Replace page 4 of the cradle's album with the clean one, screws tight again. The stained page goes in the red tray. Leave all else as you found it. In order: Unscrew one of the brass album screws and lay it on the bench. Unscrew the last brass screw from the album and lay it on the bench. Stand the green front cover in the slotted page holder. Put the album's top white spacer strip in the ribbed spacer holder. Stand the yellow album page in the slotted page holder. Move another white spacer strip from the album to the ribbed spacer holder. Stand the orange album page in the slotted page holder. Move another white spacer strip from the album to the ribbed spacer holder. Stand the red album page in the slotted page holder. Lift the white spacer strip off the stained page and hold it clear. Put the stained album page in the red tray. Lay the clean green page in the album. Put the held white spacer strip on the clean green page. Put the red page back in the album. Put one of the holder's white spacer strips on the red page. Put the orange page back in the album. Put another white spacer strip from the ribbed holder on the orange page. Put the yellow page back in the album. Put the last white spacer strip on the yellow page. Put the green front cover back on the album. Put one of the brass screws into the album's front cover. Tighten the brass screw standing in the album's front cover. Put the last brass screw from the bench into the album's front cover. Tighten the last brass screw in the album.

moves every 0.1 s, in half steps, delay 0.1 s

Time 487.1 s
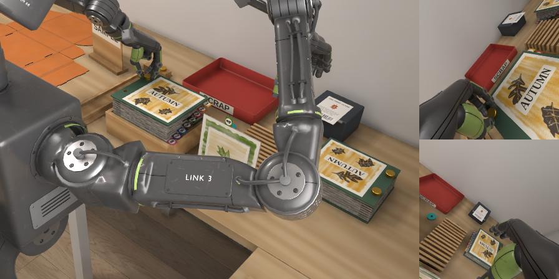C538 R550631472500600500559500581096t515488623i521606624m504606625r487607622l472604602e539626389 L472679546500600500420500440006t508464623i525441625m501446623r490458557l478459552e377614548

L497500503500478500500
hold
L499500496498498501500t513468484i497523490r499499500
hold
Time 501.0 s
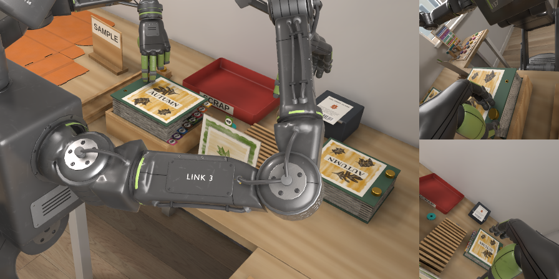C538 R551631472500600500559500581096t515488623i521606624m504606625r487607622l472604602e539626389 L472679547500600499480501598027t516474624i524432625m506433625r490460566l479461559e401638548

L496498501500498500500t499496500i500505500m500504500
L497498500500496500500
Li500505500m500504500
L497498500502496499500t500496500i500504500m500504500
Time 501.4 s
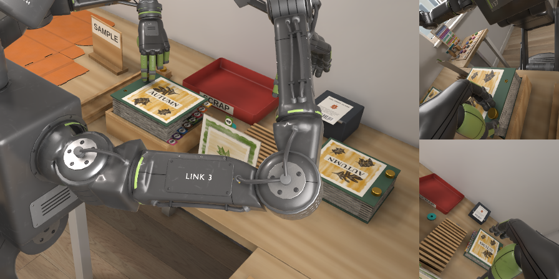C538 R550631472500600500559500581096t515488623i521606624m504606625r487607622l472604602e539626389 L472679547500600499478501598020t515470624i524436625m506436625r490460566l479461559e401638549

Lt500499500i500501500m500500501
L496498501500494500500t501496499i499503499m500501499r500500498l500500499
L496500501500480500500t501493498i499504498m500502498r500500497l500500497
L497500500500462500500t501497499i500503499m500501499
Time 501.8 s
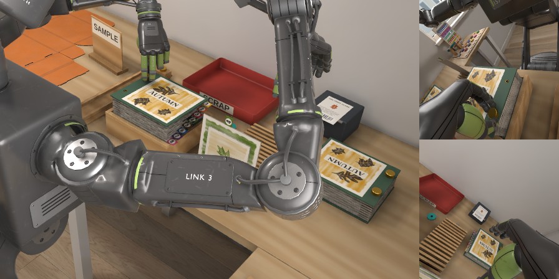C538 R550631472500600500559500581096t515488623i521606624m504606625r487607622l472604602e539626389 L472679547500600500474500597016t515468624i524437625m506437625r490460566l479461559e398638549

L496498501500434500500t500497499i500503499m500501500r500500497e436494517
L496498501500412500500t501496499i499504499m500502500r500500497l501499498
L496498501499400498500t501494498m500503499l501499498
L497498500499398498500t502493498i499505498m500504498r500500497l501499498e417472504
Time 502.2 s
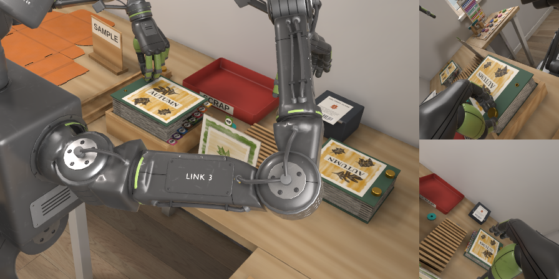C538 R550631472500600500559500581096t515488623i521606624m504606625r487607622l472604602e539626389 L472679547499600500429499571015t515467623i524437625m506437625r490460562l479460555e382637553

L497498500499406498500t502493498i499506498m500505498l500500498e435452497
L496498498500414500500t503492498r500499497l500500498
L496498498500420500500l500500498
L497498497499422498500r500499498l500499498
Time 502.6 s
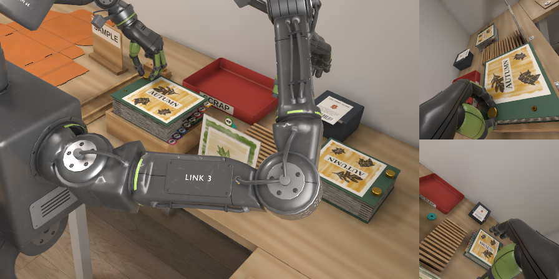C538 R550631472500600500559500581096t515488623i521606624m504606625r487607622l472604602e539626389 L471679547499600500401499511014t514466623i524438625m507438624r490459559l479460553e372627552

L497498497499422498500m499504499r500499498e504450489
L497500497500418500500t504493498m499503499
L497500500500414500500t503496499i499503499m500502499l500499499e539456488
L497500500500410500500t503495499m500503499r499499499
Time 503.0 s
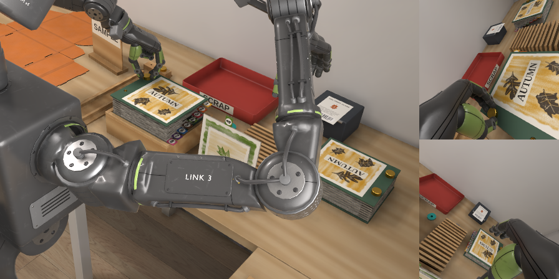C538 R550631472500600500559500581096t515488623i521606624m504606625r487607622l472604602e539626389 L471679546500600500411500454014t515466623i524438625m506438625r490458557l478459551e376617549

L497498500498404501500
L499500498498398501500t502494498i499505499e589472478
L499500498500396500500
L499498498500396500500t502492498
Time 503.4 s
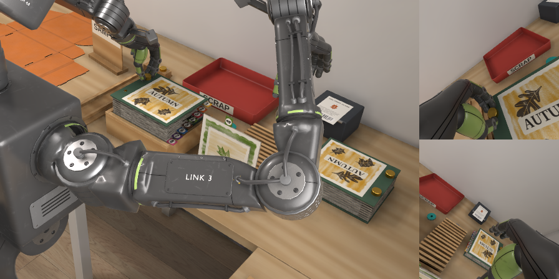C538 R550631472500600500559500581096t515488623i521606624m504606625r487607622l472604602e539626389 L472679546500600500462500407014t515467623i524438625m506438624r490457556l478458551e392612545

L499498498500396500500t503491498i499506499m500503499e592496467
L499498498500396500500t503490497i498507498
L500498500500396500500m500504499
L499500498498396501500t505489497i498508498e574512464
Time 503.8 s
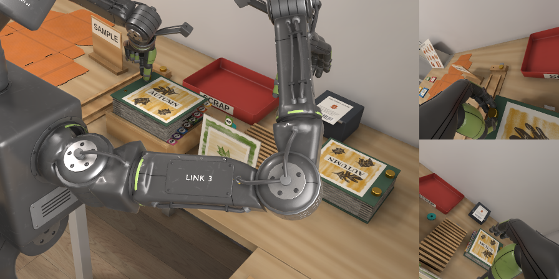C538 R550631472500600500559500581096t515488623i521606624m504606625r487607622l472604602e539626389 L472679546500600500537500407013t514467623i524438625m506439624r490457556l478458551e410613539

L497500500498396501500t506491498i499507498e567504459
L499498498500412500500t506489497e556498461
L500498500500452500500
L497498500500486500500t505493498i499506498m500501499
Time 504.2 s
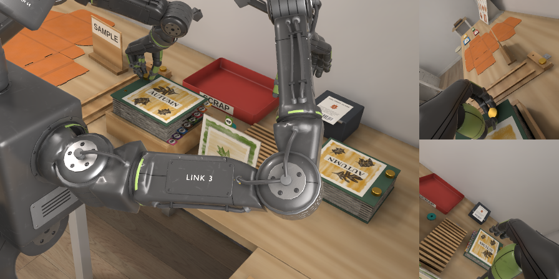C538 R551631472500600500559500581096t515488623i521606624m504606625r487607622l472604602e539626389 L472679546499600500588501452013t514466623i524438626m506439625r490457556l478458551e421613532

Li498507498m500502499
Lt505491498m500503499
Lt503494499i499504499m500502500
L497500500500502500500t500499500i500501500m500501500
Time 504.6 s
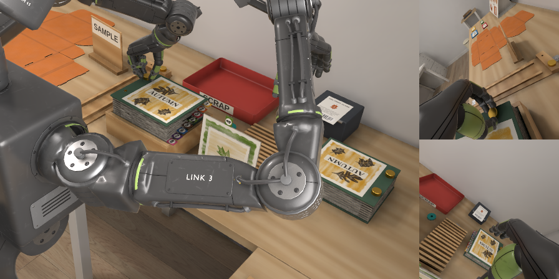C538 R550631472500600500559500581096t515488623i521606624m504606625r487607622l472604602e539626389 L472679546499600500588501453014t514467624i524438626m506440625r490457556l478458551e421613532

L497500500500510500500t500502500i500498500m500498500
L497500500499524498500t500504500i500496500m500496500
L497498500499546498500t500504500i500496500m500495500
L497498500502574499500i500497500m500496500e462470511
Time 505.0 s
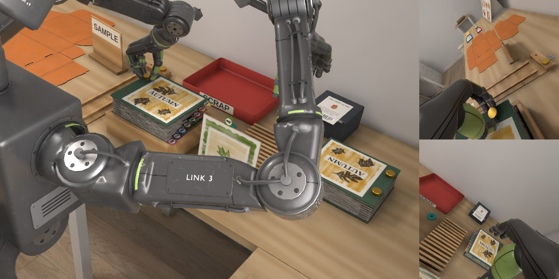C538 R551631472500600500559500581096t515488623i521606624m504606625r487607622l472604602e539626389 L472679546500600500578500437020t514470624i524434626m506436625r490457556l478458551e418612533

L496498501502594499500i500498500r500500501l500500501
L494498500500602500500t500502500m500498500r500501502l501502502
L497498500500604500500m500499500e427480528
L499498498500604500500r500500502l500500501
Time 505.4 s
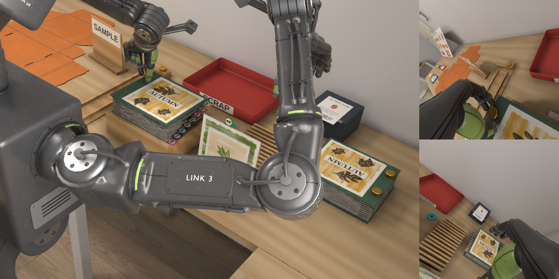C538 R550631472500600500559500581096t515488623i521606624m504606625r487607622l472604602e539626389 L471679547499600500517500401027t514472624i524429626m506433625r490458558l478459552e404606538

L500498497500604497500r500500501l500500501e409498532
L505498496499606496500i501505498r500500501
L510498494497608497500i502506498e409522529
L517498489499606498500i504507498e421528524
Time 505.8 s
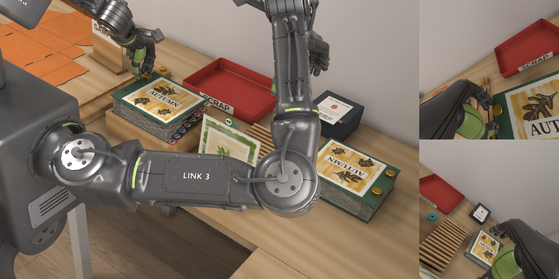C538 R549631473500600500559500581096t515488623i521606624m504606625r487607622l472604602e539626390 L468679549498600500446499416027t516473624i519428625m506433625r490459559l478459553e384608545

L520496483499602496500t499500500i505503499r500501507l501502506e433532520
L521498475496596495500t500494499i505503500m500502500r500501505l501501505e453534516
L520500468495588497500t501489498i505503500m500504499r500500501l501500501
L520502462495584497500m500504499r500500497
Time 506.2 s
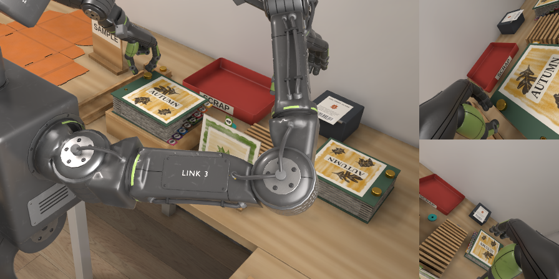C538 R551631472500600500559500581096t515488623i521606624m504606625r487607622l472604602e539626389 L472679546500600501403500475018t515467623i523433625m506436624r490459563l479460557e374614548

L505498496499574498500t500506502i502500501m500497501r500500502l500500502e484570521
L497498505499574498500t501508501r500501503l500501503e497592524
L496502508497578500500t501508501e520602520
L497502505498588501500t500504500r500500502l500500501e542588512
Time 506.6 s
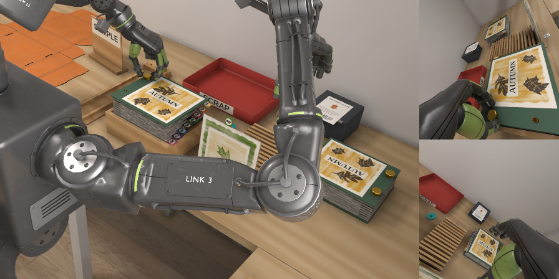C538 R550631472500600500559500581096t515488623i521606624m504606625r487607622l472604602e539626389 L472679547500600500405500531029t515475625i524432626m506432625r490460565l478461559e373631552

L498500501500598500500t499500500r500500501
L500496497500604500500t500498500
L500498497500604500500
L500500497502604499500e608498480
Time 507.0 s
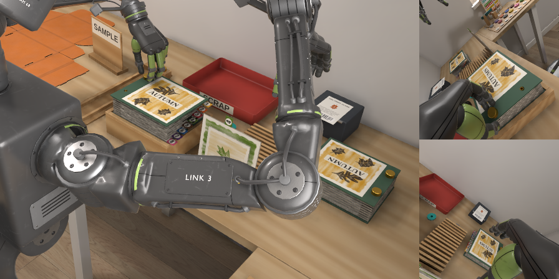C538 R550631472500600500559500581096t515488623i521606624m504606625r487607622l472604602e539626389 L472679547500600499452501588027t515474625i524432626m506432625r490460566l478461559e389640552

L499498498502586499500
L497496500500544500500
L496498501501512502500
L496498501
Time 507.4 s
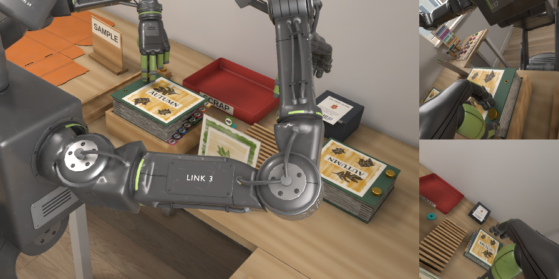C538 R551631472500600500559500581096t515488623i521606624m504606625r487607622l472604602e539626389 L472679547500600499480501598027t515474625i524432626m506432625r490460566l478461559e401639549

hold
Lt500495500i499506500m500505500
L498498501500498500500
L498498501500496500500t500495500i500506500m500505500
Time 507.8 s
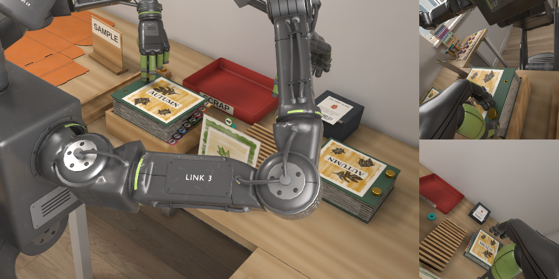C538 R550631472500600500559500581096t515488623i521606624m504606625r487607622l472604602e539626389 L472679547500600500479500598020t515471625i524436626m506436625r490460566l478461559e401639548

L497498500t500498499i500502499m500501499
L497498500502496499500t500495498i500504498m500502498r500500499l501500499
Lt501491497i499505498m500504498r500500497l501500497
L496498501500490500500t501493498m500503499e493494504
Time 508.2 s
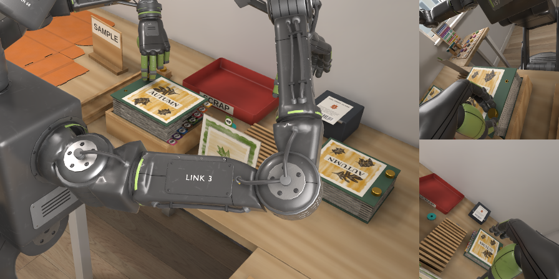C538 R550631472500600500559500581096t515488623i521606624m504606625r487607622l472604602e539626389 L472679547500600500477500597015t515467623i524438625m506437624r490460565l479461558e400639549

L497498500500474500500r500500497e472494508
L497498500500452500500t501495499r500500497l501499498
L496498501499424498500m500503499l501499498
L496498501499404498500r500500497l500499498e404492516
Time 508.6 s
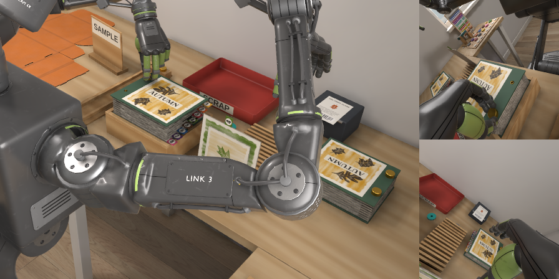C538 R550631472500600500559500581096t515488623i521606624m504606625r487607622l472604602e539627389 L472679547500600500437500578014t515466623i524438625m506438625r490460561l479460555e390639551

L494500500500398500500t501493498i499505499m500504499r500500497l500500498
L496500498500400500500t502492498i499506499l500500498e426464502
L497500500499408498500i499506498m500505498r500499497l500499498
L497500500500416497500l500499498e465448493
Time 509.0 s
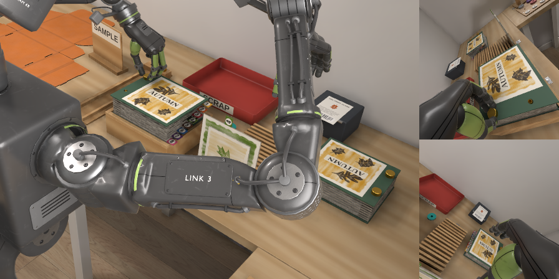C538 R550631472500600500559500581096t515488623i521606624m504606625r487607622l472604602e539626389 L472679547500600500402500519013t514466623i524439625m506438625r490460558l478459552e374632552

L497500500500418500500t503493498i498505498
L496498498500418500500r500499499l500499499
L496500498500418500500e512454490
L497500500500416500500t503494499i499505499m500504499r500498499
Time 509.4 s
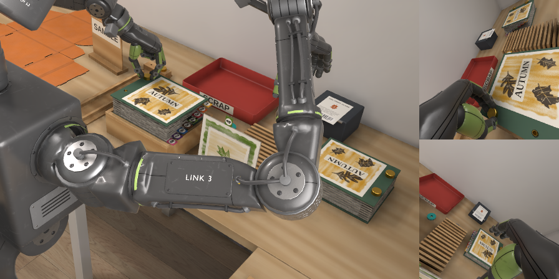C538 R551631472500600500559500581096t515488623i521606624m504606625r487607622l472604602e539626389 L472679546500600500405500468014t514466623i524438625m506437625r490459557l478458551e373621550

L497500500500412500500t503493498
L497500500499406498500t503492497i499506498m500505498e564466486
L497500500499400498500
L499498498500396500500
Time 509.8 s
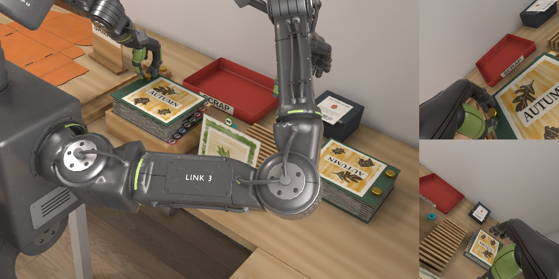C538 R550631472500600500559500581096t515488623i521606624m504606625r487607622l472604602e539626389 L471679547500600500455500411013t514467623i524438625m506439624r490457556l478458551e385615547

L500498497498394501500m500503499e599484472
L500498497498396501500
L500498497500396500500t505491498m500501500
L500498497500394500500e582512467
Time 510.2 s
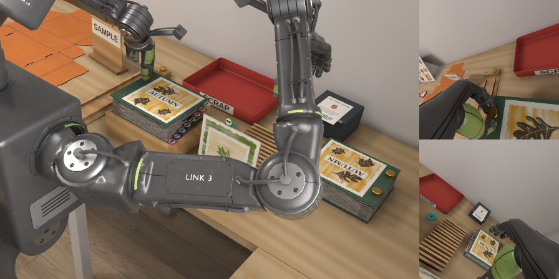C538 R550631472500600500559500581096t515488623i521606624m504606625r487607622l472604602e539626389 L472679546500600501530501405013t513467623i524438625m506440624r490457556l478458551e404613542

L500500497497394500500e579508463
L499500498498396501500t506490497i498507498m500502499e572498455
L499500498500402500500e563500457
L499498498500434500500
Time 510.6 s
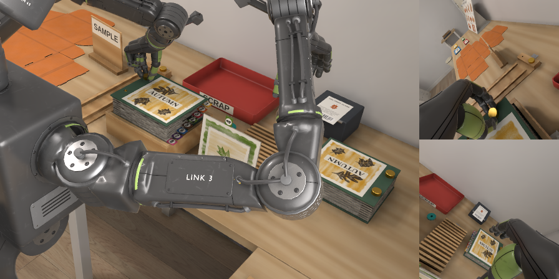C538 R551631472500600500559500581096t515488623i521606624m504606625r487607622l472604602e539626389 L472679546499600501582501443013t515467623i524438625m506440624r490457556l478458551e419614533

L497500500499474498500t504492498i499507498m500501500
Lt504494499
Lt503492498
Lt502493498i499505498
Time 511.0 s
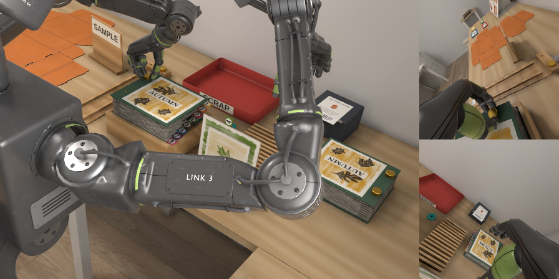C538 R550631472500600500559500581096t515488623i521606624m504606625r487607622l472604602e539626389 L472679546500600500588500453014t516468624i524438625m506440624r490457556l478458551e421614532

L499500498500502500500t500497499i499502500m500501500
L499500498500506500500t500501500i500499500m500499500
L497498500500518500500t500503500i500497500m500497500
L497498500500536500500t500504500i500496500m500495500
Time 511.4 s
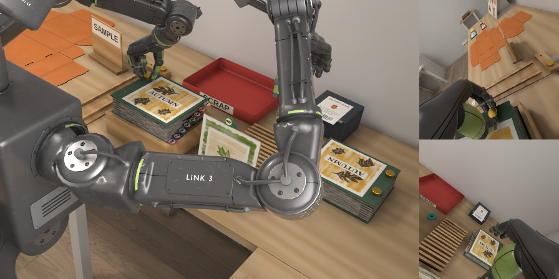C538 R550631472500600500559500581096t515488623i521606624m504606625r487607622l472604602e539626389 L472679546500600500585500448017t516469624i524436625m506438624r490457556l478458551e420614533

L497498500500564500500i500497500m500496500e469474510
L494498500500588500500i500498500m500497500r500501502l500501501
L494498500502600499500t499502500i500499500r500503503l500500503
L497498500500604497500m500498501r500502506l501502505e428476526
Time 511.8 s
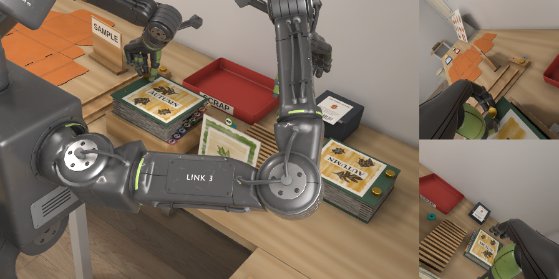C538 R550631472500600500559500581096t515488623i521606624m504606625r487607622l472604602e539626389 L472679546500600501542501409024t516472624i524433625m506434624r490459558l478459552e410609537

L497498500499604498500t499502501l500501503
L496498501500604500500i500499500
L496498501500604500500r500500502l500500502e409508532
L496498501500602500500r500500502
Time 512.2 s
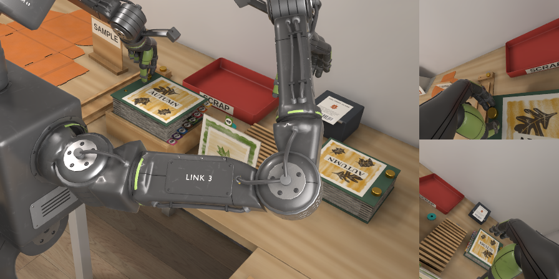C538 R550631472500600500559500581096t515488623i521606624m504606625r487607622l472604602e539626389 L472679546500600500467500406026t515473624i524432625m506433625r490460562l478460556e392608543

L496498501500602500500
L496498501499598498500e423528520
L497498503500590497500l500501501e442516509
L498498501500580497500
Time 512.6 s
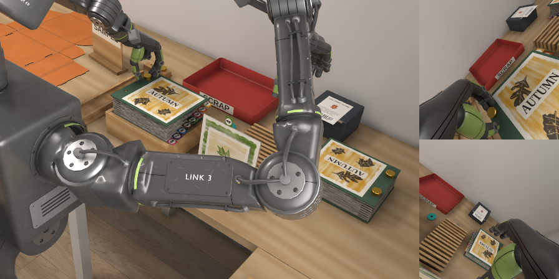C538 R550631472500600500559500581096t515488623i521606624m504606625r487607622l472604602e539626389 L471679546500600500409500458027t515474625i524432625m506433625r490460564l478460558e376612547

L498498501500574500500r500500501
L500498503500572500500l501500501e483552517
L500496503500572497500r500500501e492580522
L497498503500574500500r500500501e505596522
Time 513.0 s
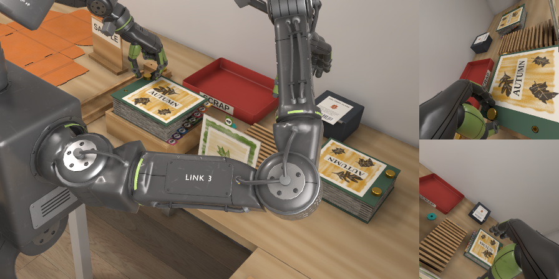C538 R550631472500600500559500581096t515488623i521606624m504606625r487607622l472604602e539626389 L472679546500600500400500503027t515474625i524432625m506433625r490460565l479461559e372623551

L495500504500582500500l500500501
L497500503500592500500
L500498500502600499500
L502498499502602499500
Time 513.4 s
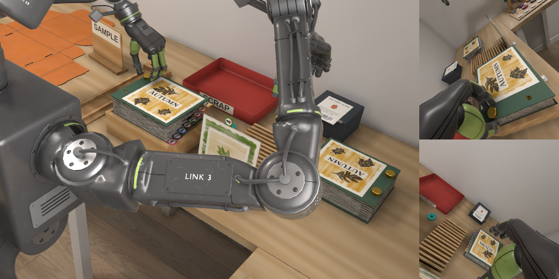C538 R550631472500600500559500581096t515488623i521606624m504606625r487607622l472604602e539626389 L472679547500600500429500570027t515474625i524432625m506433625r490460566l479461560e382637553

L500498500502604499500
L499498498502600499500e602498475
L497498497500566500500
L497496500501526502500
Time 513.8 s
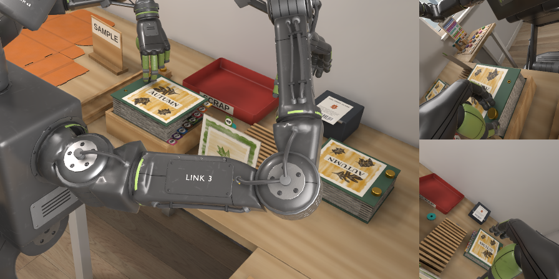C538 R551631472500600500559500581096t515488623i521606624m504606625r487607622l472604602e539627389 L472679547500600499477501597027t515474625i524432625m506433625r490460566l479461560e400638549

L496496501
hold
hold
hold
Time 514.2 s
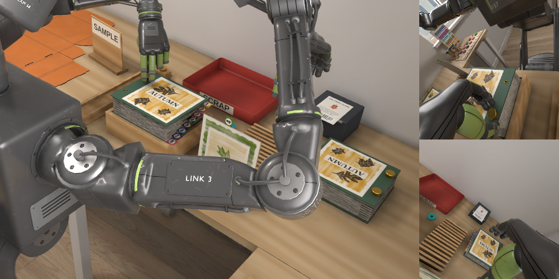C538 R550631472500600500559500581096t515488623i521606624m504606625r487607622l472604602e539627390 L472679547500600499480501598027t515474625i524432625m506433625r490460566l479461560e401638548

hold
L500498500
hold
hold
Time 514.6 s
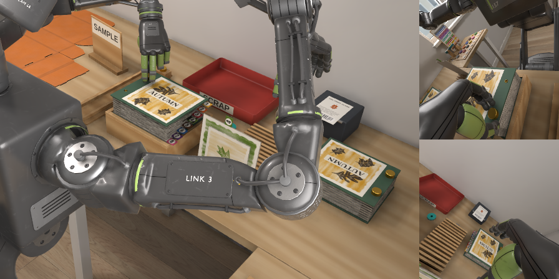C538 R550631472500600500559500581096t515488623i521606624m504606625r487607622l472604602e539627389 L472679547499600500480500598027t515474625i524432625m506433625r490460566l479461560e402638548

hold
Lt500494500i500505500m500505500
L497498500502498499500
L497498500502496499500t500494500i500505500m500505500
L497498500500496500500t500498500i499501500m500501500
L497498500500496500500t500494498i499503499m500502499r500500499l500500499
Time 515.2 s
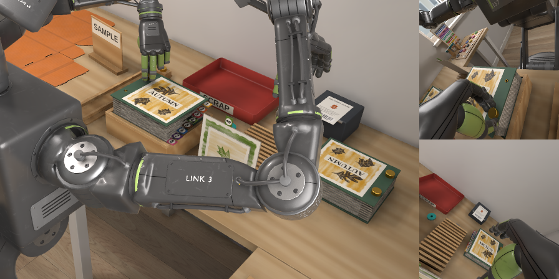C538 R550631472500600500559500581096t515488623i521606624m504606625r487607622l472604602e539627389 L472679547500600500478500598017t515468625i524436626m506437625r490460566l479461560e401638548

L497498500500494500500t501489496i499505498m500504498r500500497l500500497
L497498500499482498500t501488496i499506498m500506498l501500497
L497498500499464498500r500500497
L496498498500434500500i499506499r500500497l501499498
